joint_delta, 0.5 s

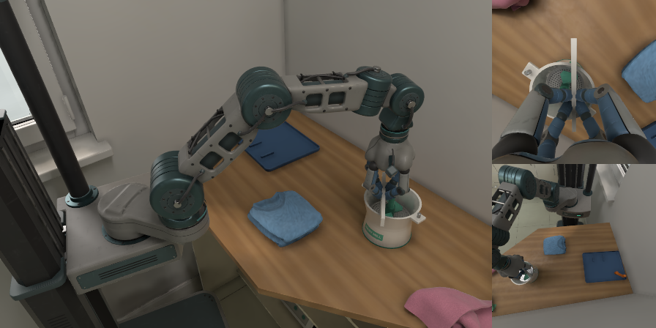R joints 44 -32 41 64 0 75 -108, 655 -211 140, 0 0 -100, -13 99 0, 11, tips 0 -15 156, 15 0 156, 0 15 157, -15 0 157. Torso joints 577. Base. Camera 129 -781 793, 24 76 -60, 93 -36 -8

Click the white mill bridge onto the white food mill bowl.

R508489498452500549561489t500511494i482500489m500479488r520500488 B500500500
